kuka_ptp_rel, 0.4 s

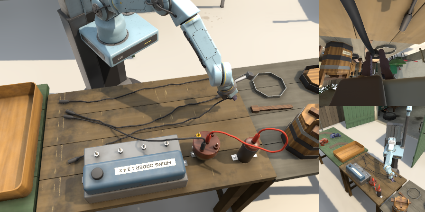R joints -7 58 -5 71 32 52 61, 742 141 89, 22 45 -86, -97 22 -13, 15. Torso joints 529. Base. Camera 1018 -512 923, -44 38 -82, 66 76 0

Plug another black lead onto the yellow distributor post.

PTP_REL {A1 -4.41, A2 -3.15, A3 -7.98, A4 -2.08, A5 -13.33, A6 5.19, A7 -0.02}
GRIP(0.0)
